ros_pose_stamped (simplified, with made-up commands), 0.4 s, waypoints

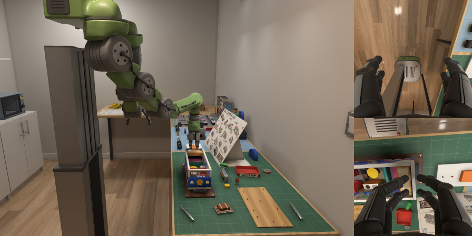R 409 270 943, 1 0 -100, 3 100 0, 16, tips 18 -16 147, 18 16 147, -18 15 147, -18 -17 147. L 68 549 1005, 0 -1 -100, 100 1 0, 126, tips 18 74 147, 18 -74 147, -18 -74 147, -18 74 147. Base. Camera 273 -978 1407, 3 97 -24, 100 -3 0
right_pose: {position: {x: 0.4092, y: 0.2704, z: 0.9428}, orientation: {x: 0.017, y: 1.000, z: 0.000, w: 0.003}}
right_gripper: {position: 0.0158}
right_thumb: {thumb_x: 0.0176, thumb_y: -0.0161, thumb_z: 0.1469}
right_index: {index_x: 0.0184, index_y: 0.0157, index_z: 0.1466}
right_middle: {middle_x: -0.0184, middle_y: 0.0154, middle_z: 0.1466}
right_ring: {ring_x: -0.0184, ring_y: -0.0165, ring_z: 0.1467}
left_pose: {position: {x: 0.0682, y: 0.5491, z: 1.0052}, orientation: {x: 0.702, y: 0.712, z: -0.002, w: 0.002}}
left_gripper: {position: 0.1261}
left_thumb: {thumb_x: 0.0184, thumb_y: 0.0740, thumb_z: 0.1466}
left_index: {index_x: 0.0184, index_y: -0.0741, index_z: 0.1465}
left_middle: {middle_x: -0.0184, middle_y: -0.0741, middle_z: 0.1465}
left_ring: {ring_x: -0.0184, ring_y: 0.0741, ring_z: 0.1465}
base: {forward: 0.0000, left: 0.0000, turn_left: 0.000}

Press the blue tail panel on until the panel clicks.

right_pose: {position: {x: 0.4124, y: 0.2703, z: 0.9430}, orientation: {x: 0.017, y: 1.000, z: -0.001, w: 0.003}}
right_gripper: {position: 0.0153}
right_thumb: {thumb_x: 0.0186, thumb_y: -0.0154, thumb_z: 0.1468}
right_index: {index_x: 0.0184, index_y: 0.0159, index_z: 0.1467}
right_middle: {middle_x: -0.0184, middle_y: 0.0154, middle_z: 0.1465}
right_ring: {ring_x: -0.0184, ring_y: -0.0160, ring_z: 0.1469}
left_pose: {position: {x: 0.0681, y: 0.5491, z: 1.0051}, orientation: {x: 0.702, y: 0.712, z: -0.001, w: 0.003}}
